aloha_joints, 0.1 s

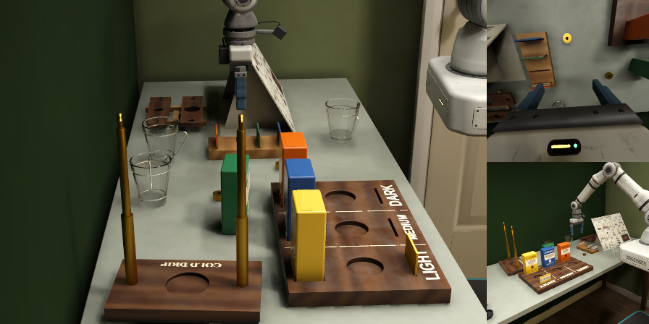R joints -16 41 93 0 46 11, 620 164 174, 0 1 -100, -9 100 1, 96. Torso joints 543. Base. Camera 533 1732 685, 5 -92 -39, -100 -5 -1
[-0.283, 0.721, 1.624, 0.008, 0.795, 0.186, 0.87, 0.543, 0.000, 0.000, 0.000]

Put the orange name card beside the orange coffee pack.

[-0.190, 0.791, 1.547, -0.002, 0.797, 0.095, 0.87, 0.543, 0.000, 0.000, 0.000]
